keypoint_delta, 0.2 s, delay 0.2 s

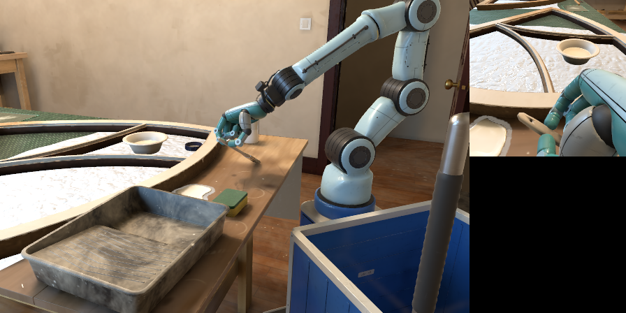R -26 372 1115, -34 84 -42, -78 0 62, 2, tips 20 40 128, 22 67 129, 8 53 75, -12 51 67, -26 50 60. Camera 1251, 0 34 94, 100 0 0

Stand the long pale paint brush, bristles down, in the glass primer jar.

R535476555432453486444453485t502511495i502490495m500500500r500500500l501499500
